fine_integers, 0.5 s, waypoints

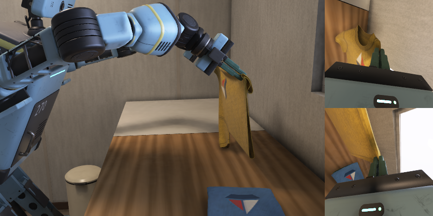R 741 -207 1133, 78 -3 -62, 62 0 78, 3. L 742 177 1133, 79 0 -62, 62 0 79, 4. Base. Camera 500 -1097 1262, 2 97 -24, 100 -3 -3
74096,-20660,113338,16858,16662,7890,330,74198,17672,113326,16851,16743,8146,381,0,0,0

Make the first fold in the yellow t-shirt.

58258,-20530,101351,18185,17969,6416,0,58022,17820,101351,18280,18110,6571,527,0,-1,0
